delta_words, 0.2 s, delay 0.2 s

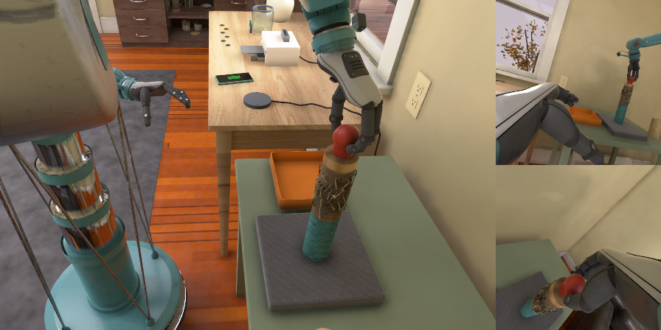R 177 328 472, 0 100 -1, 44 -1 -90, 37, tips 15 20 124, 21 72 125, 4 72 125. L -202 517 828, 48 36 -80, -86 36 -36, 96, tips 15 12 123, 21 -106 124, 4 -106 125. Base. Camera 674, 3 64 76, 100 -4 0

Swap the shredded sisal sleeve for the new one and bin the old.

R up 1 tipaway 1 ccw 48 close 15t501524494i499482495m501493498 L right 0 B500500500
